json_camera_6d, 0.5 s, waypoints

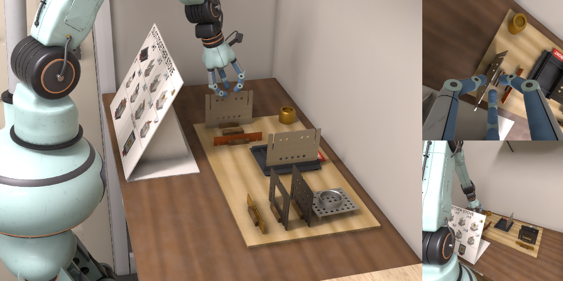R 50 -147 1708, 29 78 56, 25 50 -83, 26, tips 0 -21 146, 18 10 146, -18 10 147. Base. Camera 1697, 1 -86 -51
{"arm": {"position": [0.050, -0.147, 1.708], "rotation": [0.926, -0.375, 0.050, 0.248, 0.501, -0.829], "gripper": 0.026, "thumb": [0.000, -0.021, 0.146], "index": [0.018, 0.010, 0.146], "middle": [-0.018, 0.010, 0.147]}, "base": [0.000, 0.000, 0.000]}

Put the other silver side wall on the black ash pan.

{"arm": {"position": [0.051, -0.129, 1.719], "rotation": [0.928, -0.369, 0.051, 0.245, 0.503, -0.828], "gripper": 0.010, "thumb": [0.000, -0.014, 0.146], "index": [0.011, 0.006, 0.147], "middle": [-0.010, 0.006, 0.147]}, "base": [0.000, -0.001, 0.000]}
